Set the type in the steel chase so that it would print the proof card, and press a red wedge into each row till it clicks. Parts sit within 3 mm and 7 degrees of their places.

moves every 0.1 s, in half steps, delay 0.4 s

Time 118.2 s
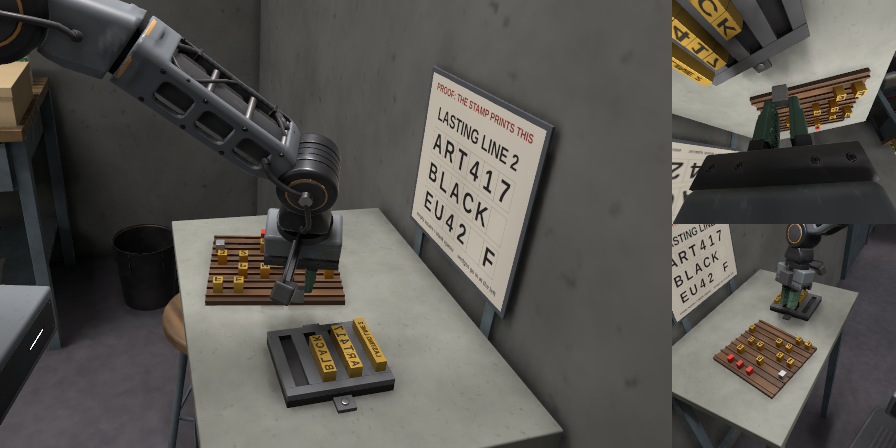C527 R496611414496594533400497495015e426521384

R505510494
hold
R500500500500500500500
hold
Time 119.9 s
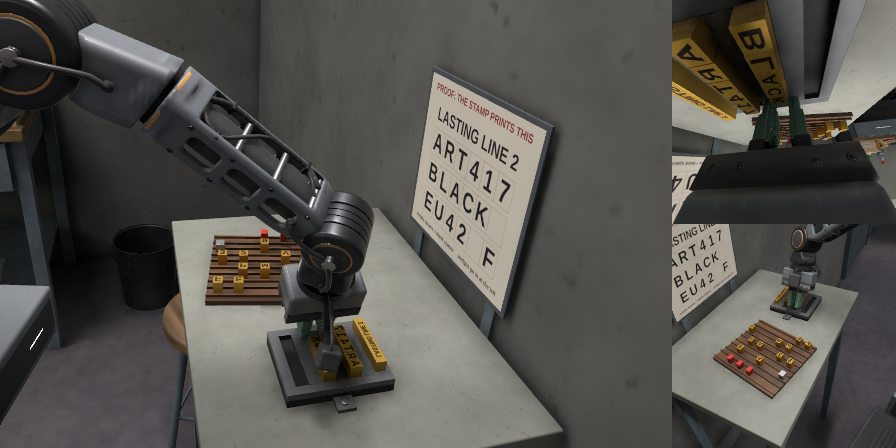C527 R500621404489592537404500471015e435529379

hold
hold
hold
hold
hold
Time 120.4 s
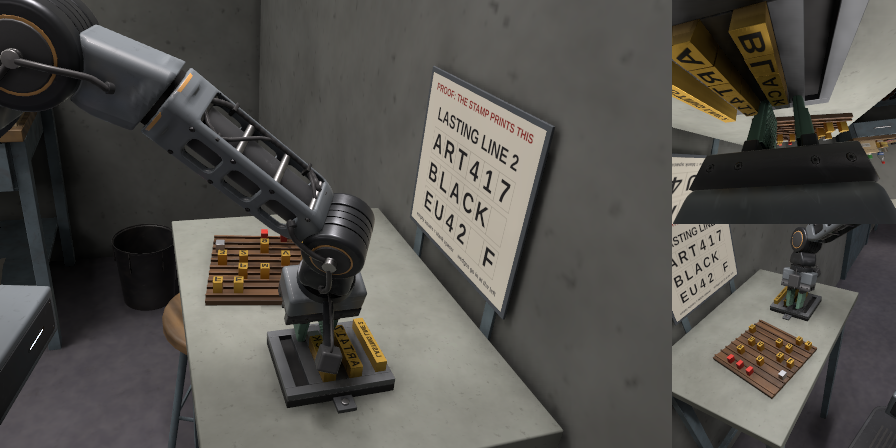C527 R500622404488592537404500471025e435529379

R500486500
R498474501500502500500
R495470506496516501500
R493476513491530502500
R490482520490536503500
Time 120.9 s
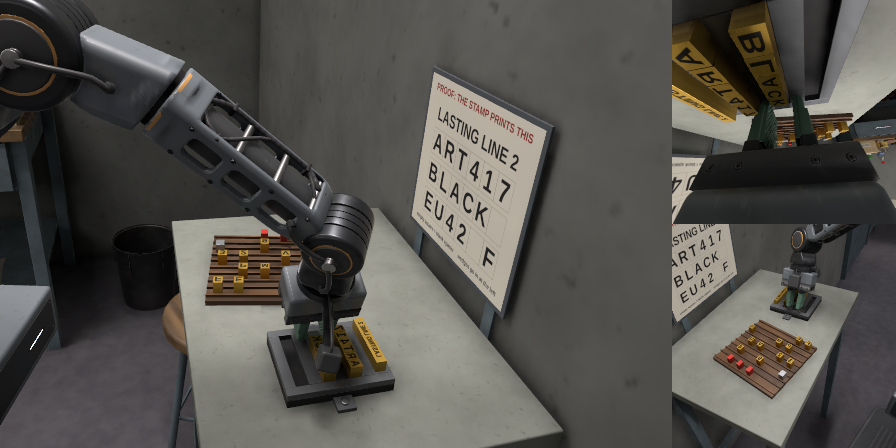C527 R500621404488592537404500471023e435529379

R486490521490538503500
R484494522491540502500
R484494522493540500500
R484496522493538500500
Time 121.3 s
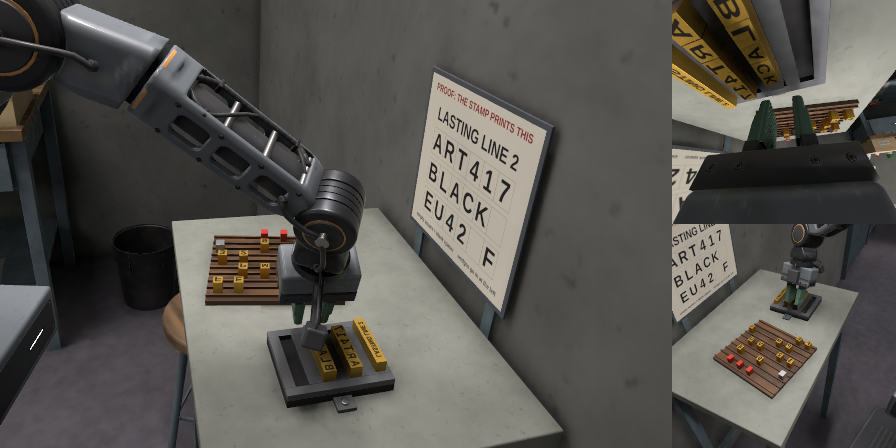C527 R499616406493593535401498485023e431525380

R484498522493538500500
R484500522494540499500
R481500522496540498500
R482498519497540500500
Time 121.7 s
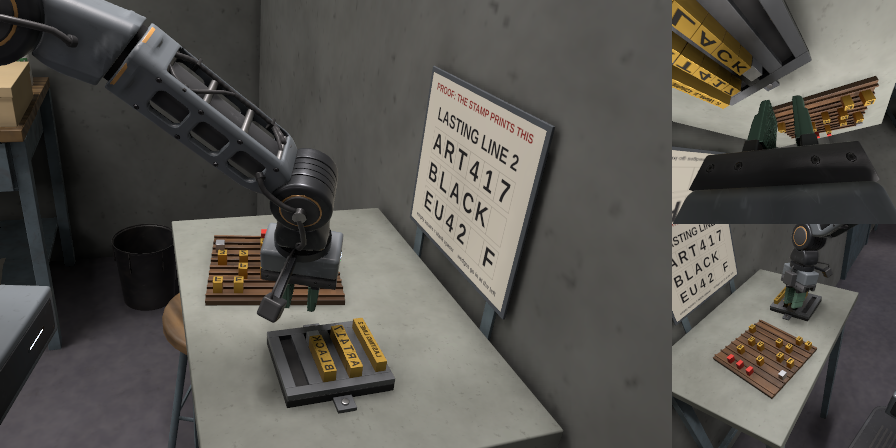C527 R495614410501595530401497514023e425521383

R482498519497540500500
R483500521498540497500
R483500521499540496500
R482498519500540497500
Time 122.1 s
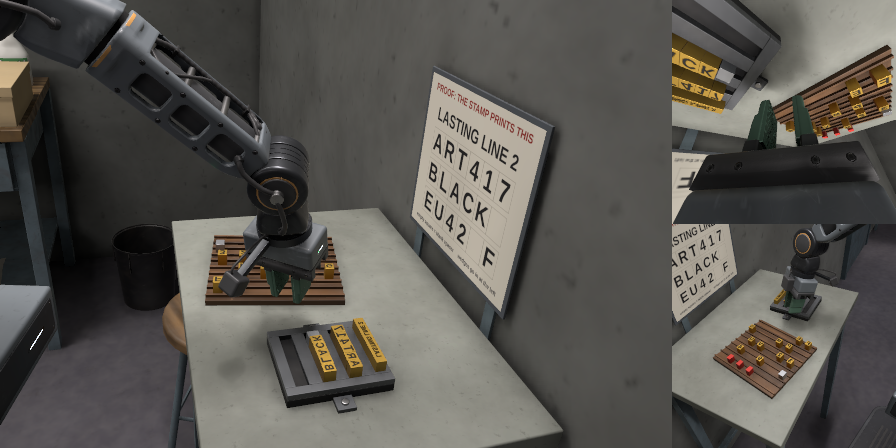C527 R492614415510597524409499542023e420518385

R481498517502540496500
R481498517502540496500
R481500517502540496500
R481500517504540495500
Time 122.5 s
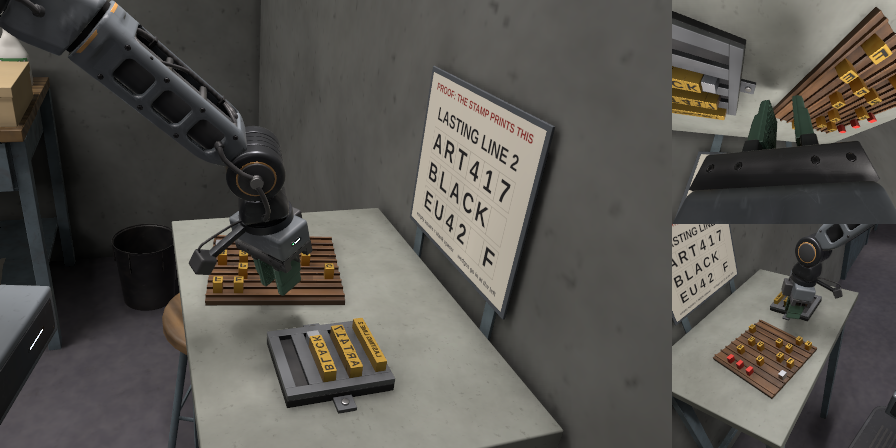C527 R488614419519596518425502567023e415515387

R481498517504540492500
R479498519504540492500
R478500517507538492500
R479502516507540492500
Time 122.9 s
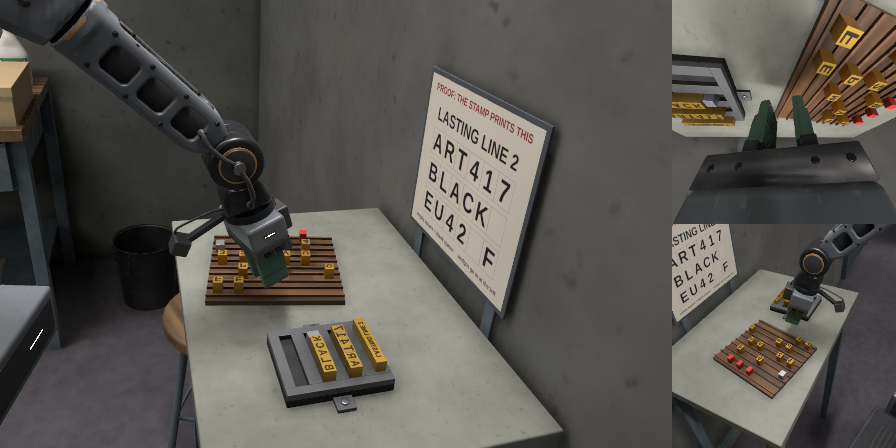C527 R484614423527595513448503585023e411513389

R479504516507538492500
R484510515506524495500
R487514510
R494510505
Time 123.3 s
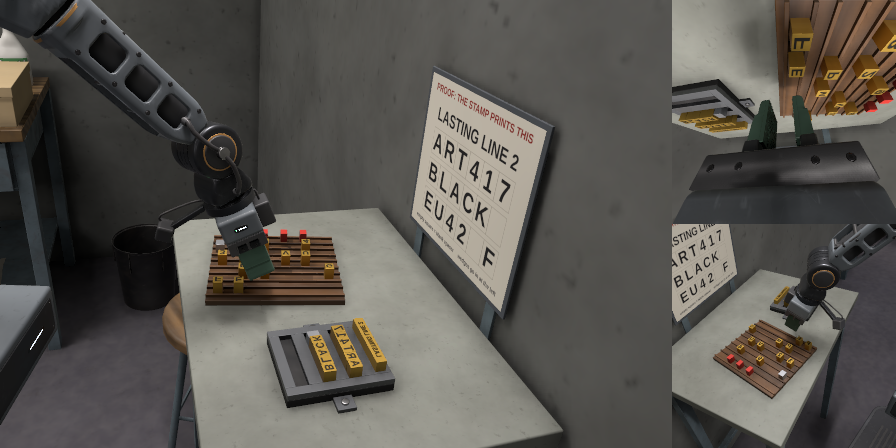C527 R480614427535593508474502597023e407512391

hold
hold
hold
hold
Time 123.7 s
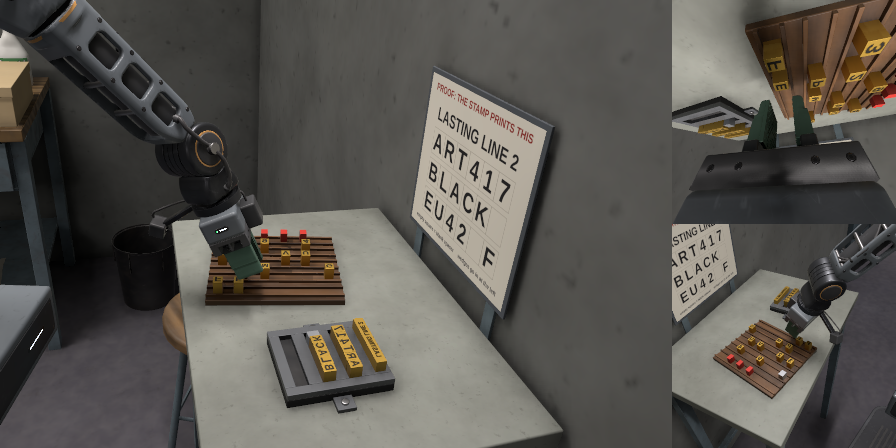C527 R477616429539592505488500599023e405512392

R498514501
R496528501
R497528500
R500518500
R500510500
hold
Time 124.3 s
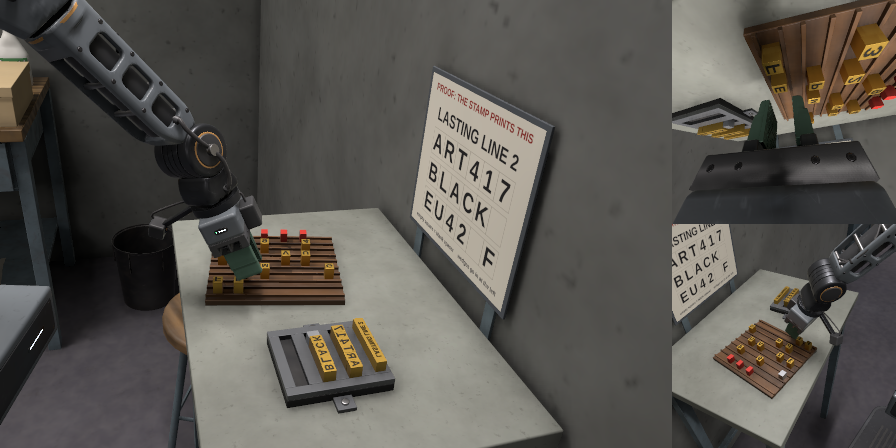C527 R476617430539592505488499599023e406512393

hold
hold
R500500500500502500477
hold
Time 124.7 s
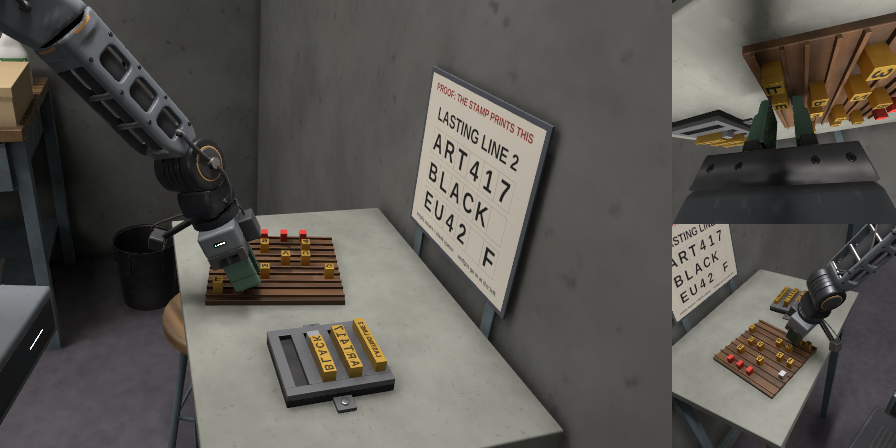C527 R476621430539592505488499599023e408513395

hold
hold
hold
hold
hold
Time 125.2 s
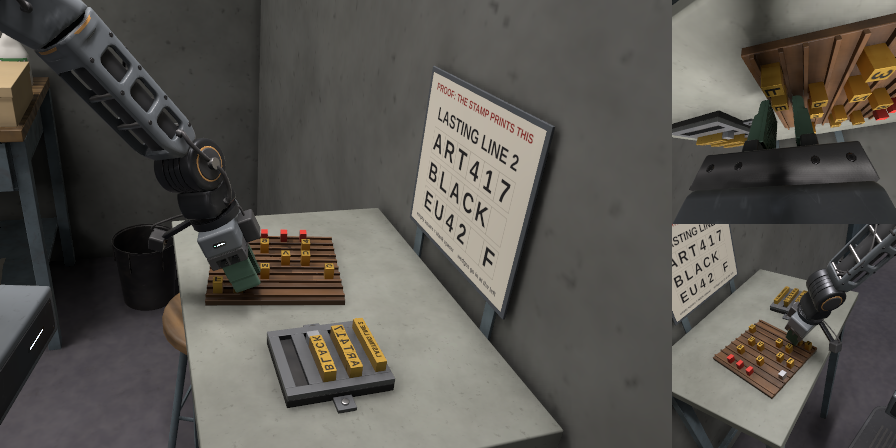C527 R476621430539592505489499599023e408513395

hold
hold
hold
R500480500
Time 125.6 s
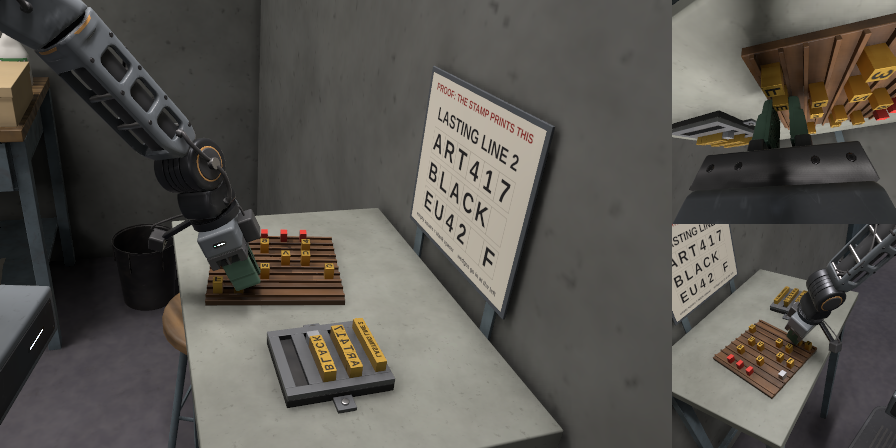C527 R476621430539592505489500599015e408513395

R502464499498496501500
R504458495495484504500
R507462490495470506500
R512472483495462509500
R518482474493460508500
R518492468493460508500
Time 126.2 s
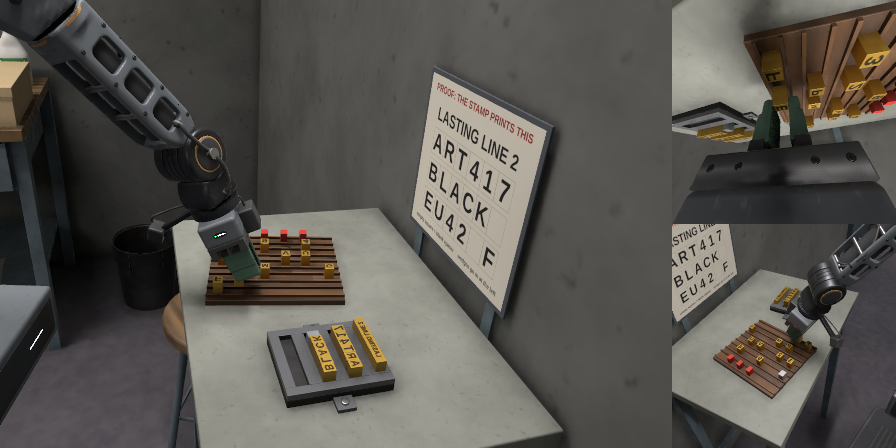C527 R476617430538592505486500599015e406512393

R519494465495460506500
R519498465496460505500
R519500465496460505500
R519500465496460505500
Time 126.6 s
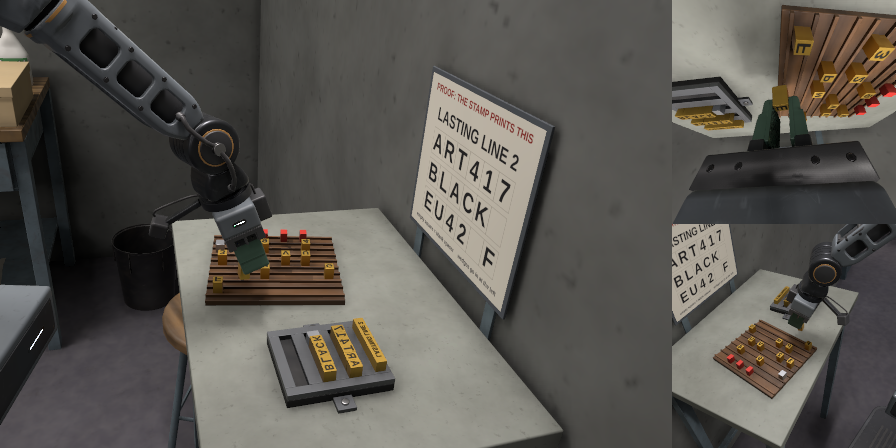C527 R478612426532594510464503593015e405511389

R518500464498460504500
R516500465500458503500
R516502465501458504500
R518500464502460503500
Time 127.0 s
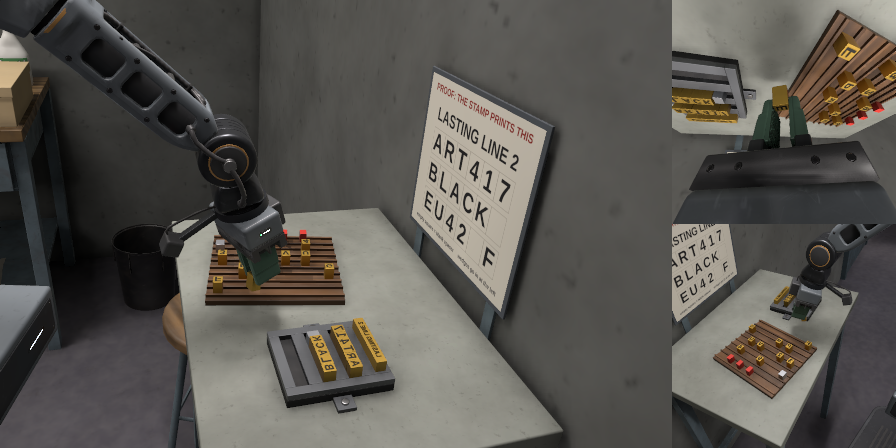C527 R483611418522596516436502577015e408511386

R518500464501460502500
R515500463503460500500
R515500463503460500500
R516498462504460502500
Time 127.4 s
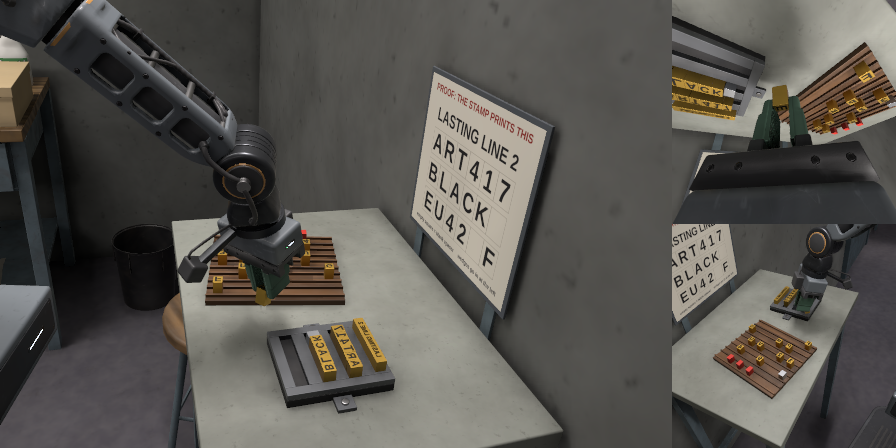C527 R486611411514597522416500554015e412513383

R516498462506460501500
R515500461507460500500
R515500461506460498500
R515500461509460498500
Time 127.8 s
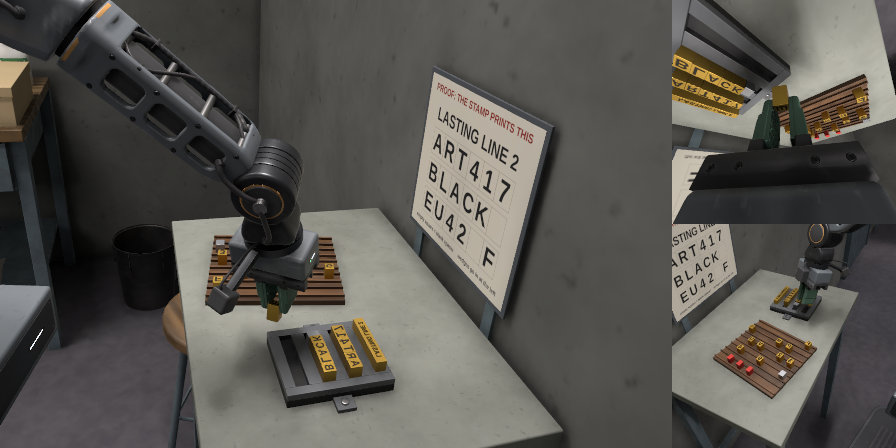C527 R490611403506596527404498528015e417515380

R515500461509460498500
R517504459509462498500
R515508461509464498500
R511512471506478498500
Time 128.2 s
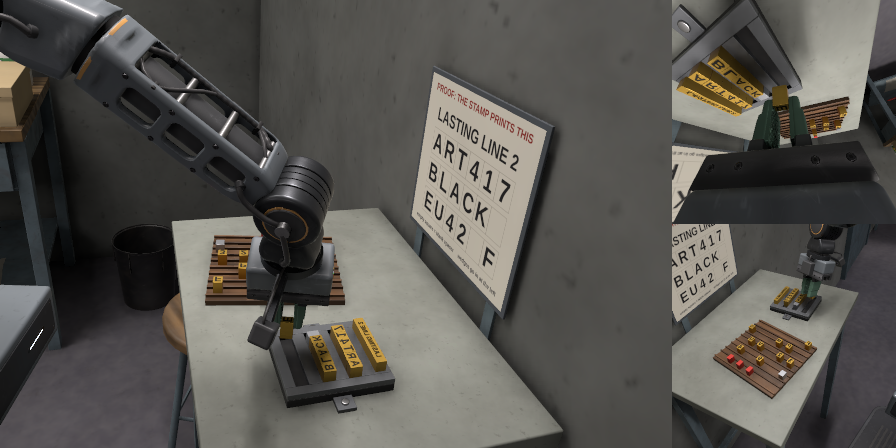C527 R493611394497595532400497498015e422518376

R508514484
R502510493
R500504497500500500500
hold
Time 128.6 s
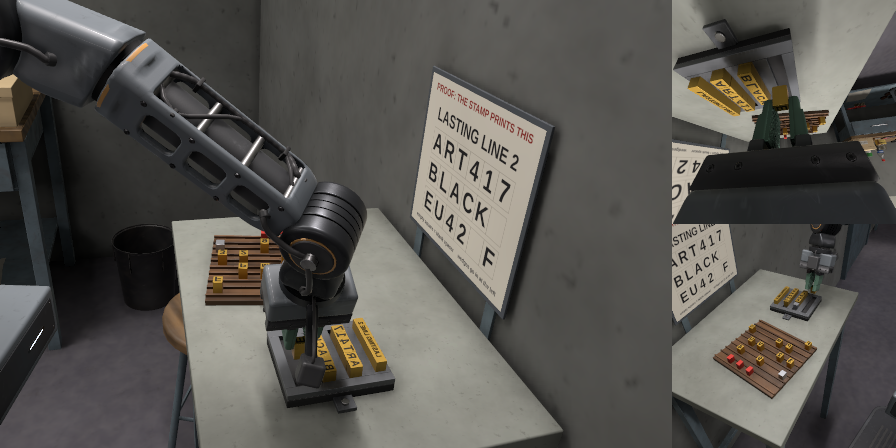C527 R496612387489592537404499474015e428522372

hold
hold
R500514500
R502528499
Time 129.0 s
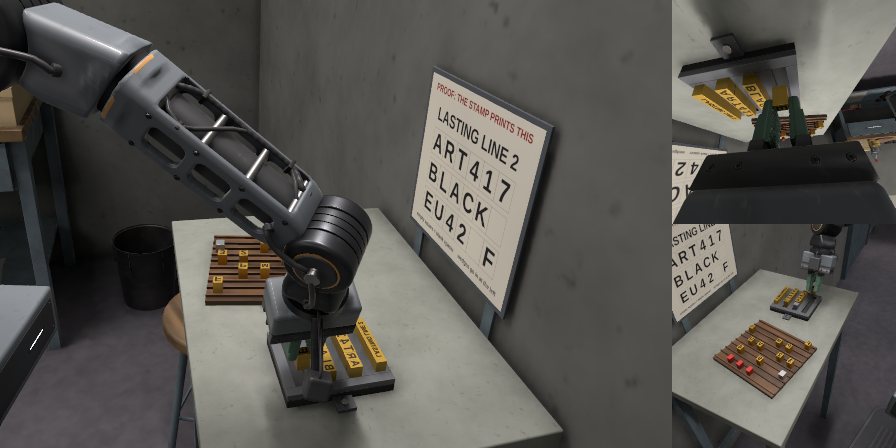C527 R497614385488592537404500471015e430524371

R500532497
R500524497
R500518497
R502514496
hold
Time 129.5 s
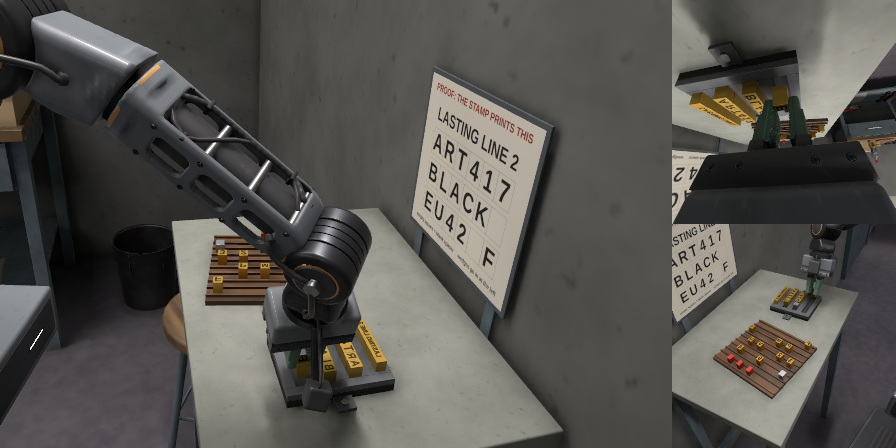C527 R497617385488592537404500471015e431525371

hold
R500504500500500500510
R500504500500500500508
hold
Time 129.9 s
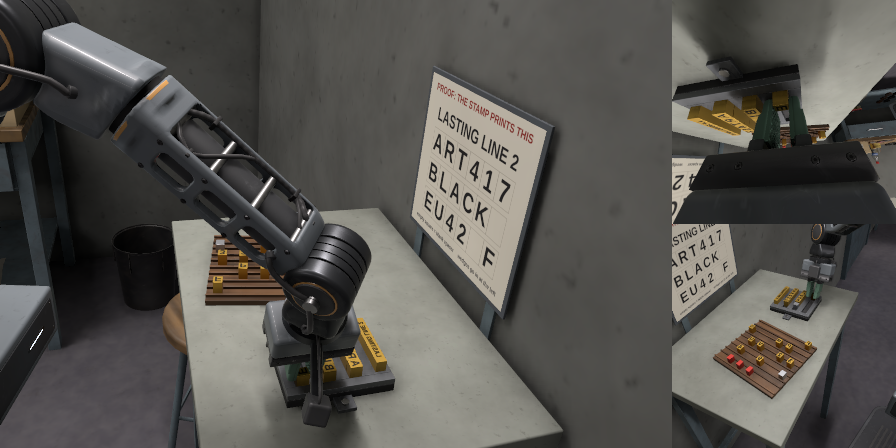C527 R497621384488592537404500471015e433527370

R500502500
hold
hold
hold
hold
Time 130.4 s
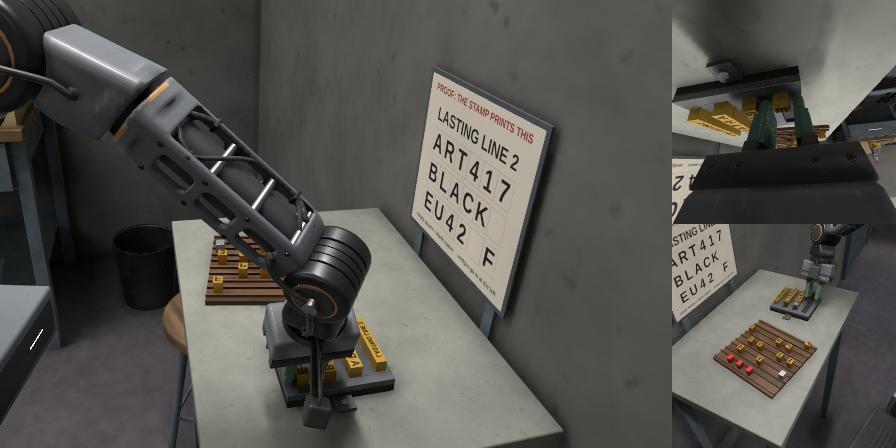C527 R497621384488592538404500471023e433527370

hold
R500480503
R500462510498502501500
R502462529496516501500
R503478546491530502500
R504488555490538503500
R503494556490538503500
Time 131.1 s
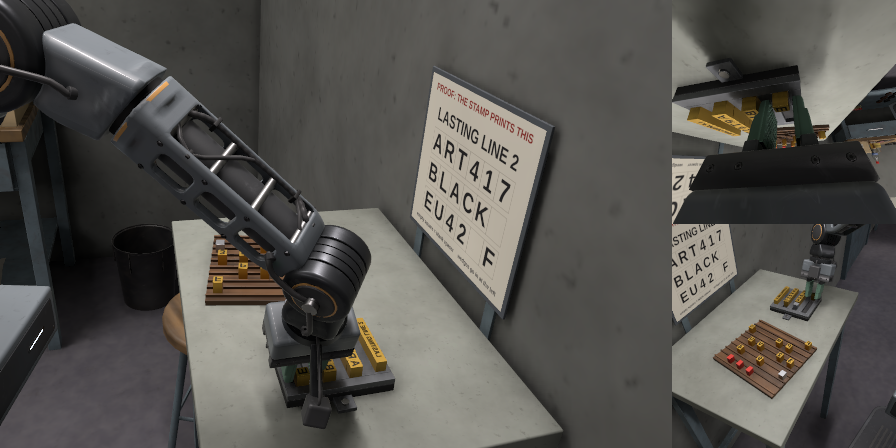C527 R497620384488592538404500471023e433527370

R503498556491538502500
R504500555493540500500
R504500555494540499500
R503500553494540499500
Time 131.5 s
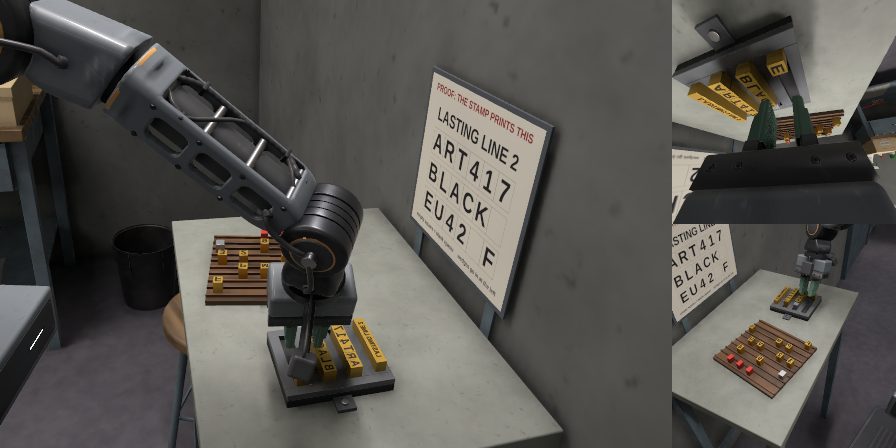C527 R497614393494594534401497489023e429523375

R503500553494540499500
R503500553494540499500
R503500553497540500500
R503498553499540498500
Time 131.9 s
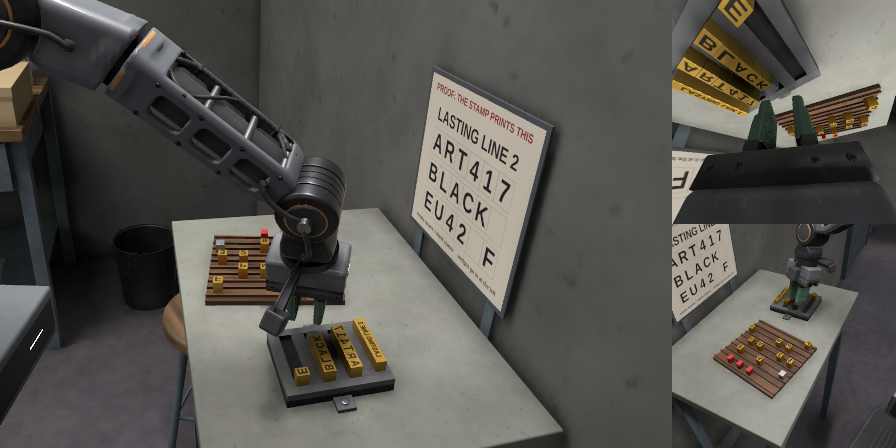C527 R498614404502596529402497518023e426521381

R503498550499540496500
R503498550499540496500
R502498552500540497500
R502500552500540497500
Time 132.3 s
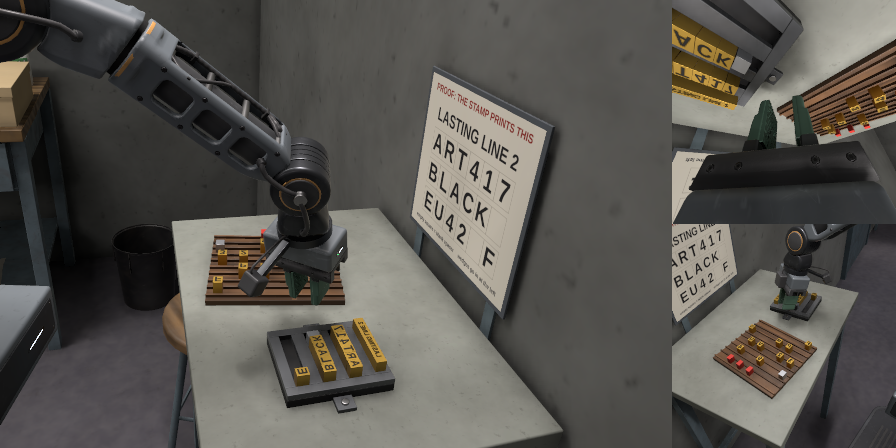C527 R499614416511597523411499546023e424521386

R501500550501540494500
R499498548502540493500
R501498550505540494500
R501498550505540494500
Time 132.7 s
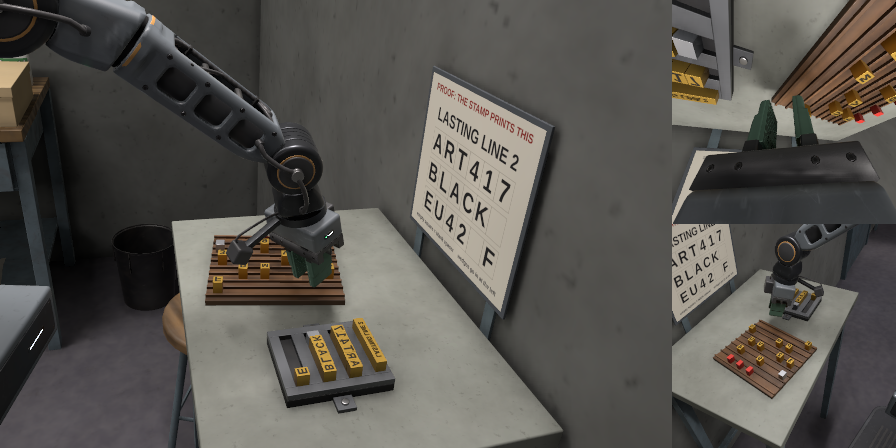C527 R500614427519597518428502569023e423521392

R499498548505540494500
R498500547507540492500
R499502548507540492500
R498506547507536492500
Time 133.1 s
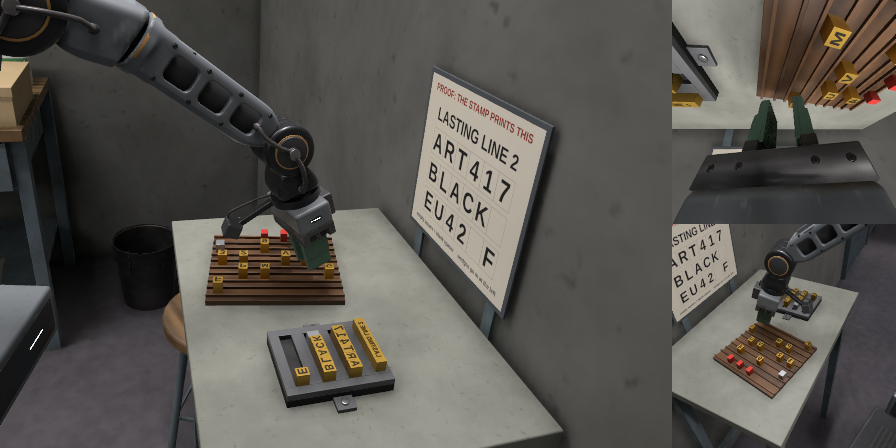C527 R500614437528595512451503587023e422522397

R498510534505522494500
R497514520
R499510508
hold
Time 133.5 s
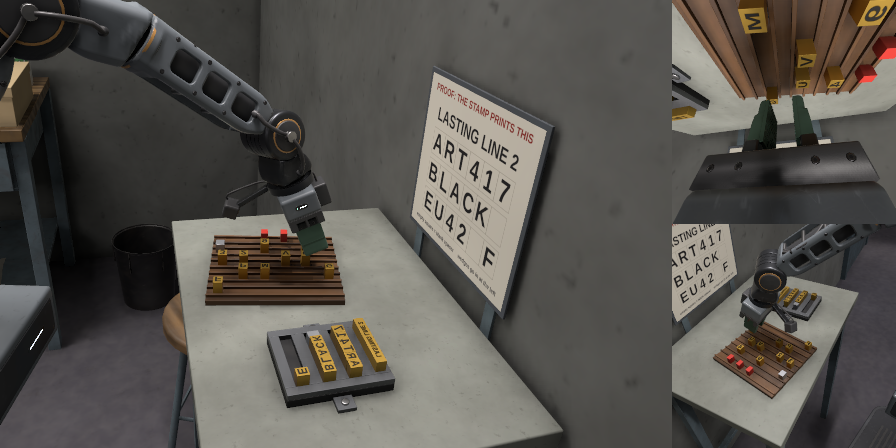C527 R500614448536593507478502598023e421524404

hold
hold
hold
R504512499
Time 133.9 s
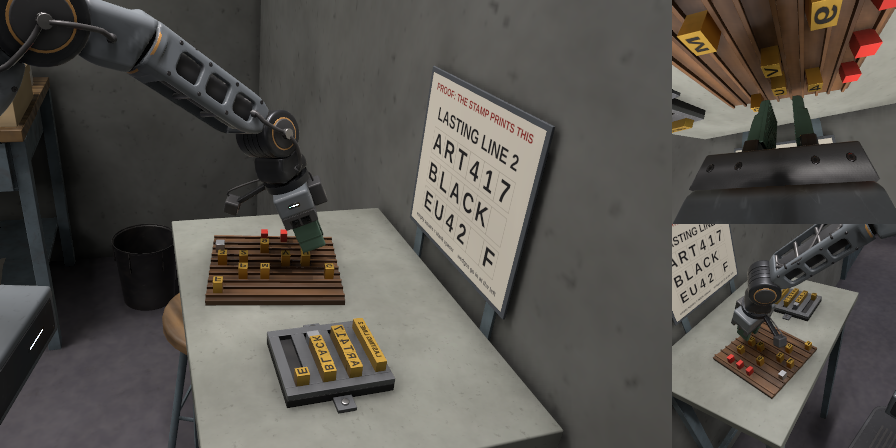C527 R499616453539592505488500599023e422526407

R506524498
R506526498
R502518499
R500508500
hold
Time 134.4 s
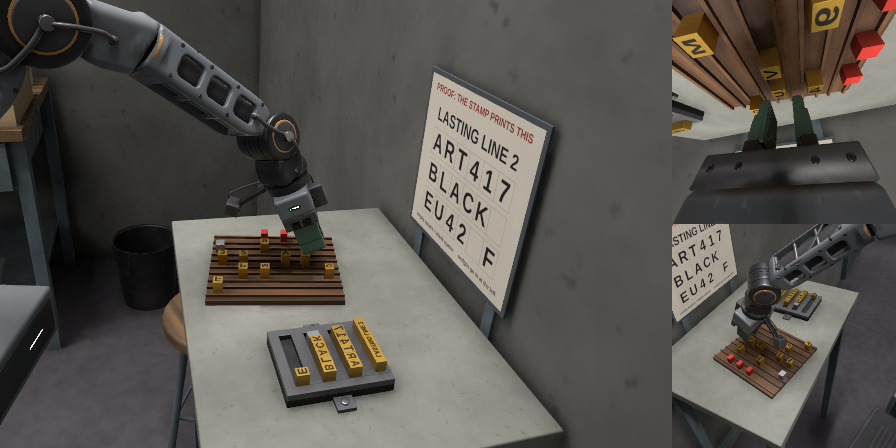C527 R500618453539592505488500599023e422527407

hold
R499500498500500500477
hold
hold
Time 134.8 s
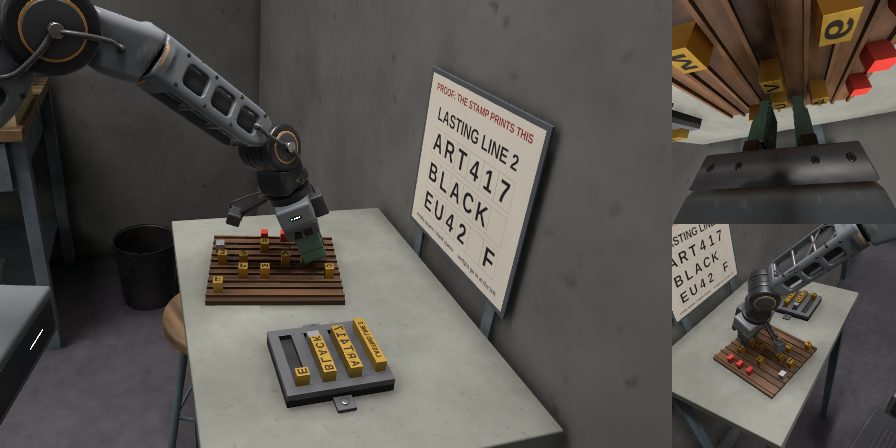C527 R500621453539592505488500599023e424529408

hold
hold
hold
hold
hold
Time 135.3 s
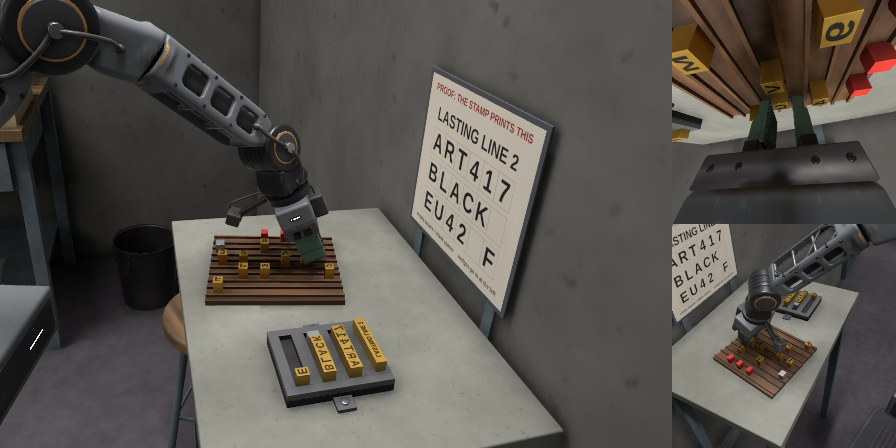C527 R500621453539592505488500599023e424529408

R500482500
R502464499498498501500
R501454492498484504500
R498460481495470506500
R498470468493464508500
